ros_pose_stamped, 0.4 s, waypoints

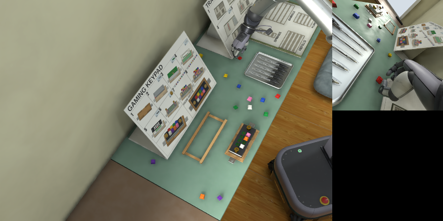R 360 -440 26, 0 0 -100, 86 50 0, 6, tips 14 26 90, 15 53 92, 5 36 62, -8 34 56. Base. Camera 816 546 1312, -4 -53 -85, -97 24 -10
pose: {position: {x: 0.3599, y: -0.4400, z: 0.0262}, orientation: {x: -0.499, y: -0.867, z: -0.001, w: 0.001}}
gripper: {position: 0.0060}
thumb: {thumb_x: 0.0142, thumb_y: 0.0262, thumb_z: 0.0905}
index: {index_x: 0.0148, index_y: 0.0533, index_z: 0.0918}
middle: {middle_x: 0.0052, middle_y: 0.0363, middle_z: 0.0623}
ring: {ring_x: -0.0082, ring_y: 0.0336, ring_z: 0.0555}
base: {forward: 0.0000, left: 0.0000, turn_left: 0.000}

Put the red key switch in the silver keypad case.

pose: {position: {x: 0.3586, y: -0.4377, z: 0.0122}, orientation: {x: -0.499, y: -0.867, z: -0.001, w: 0.001}}
gripper: {position: 0.0055}
thumb: {thumb_x: 0.0142, thumb_y: 0.0267, thumb_z: 0.0896}
index: {index_x: 0.0148, index_y: 0.0532, index_z: 0.0917}
middle: {middle_x: 0.0052, middle_y: 0.0364, middle_z: 0.0626}
ring: {ring_x: -0.0082, ring_y: 0.0336, ring_z: 0.0556}
base: {forward: 0.0001, left: 0.0001, turn_left: 0.000}
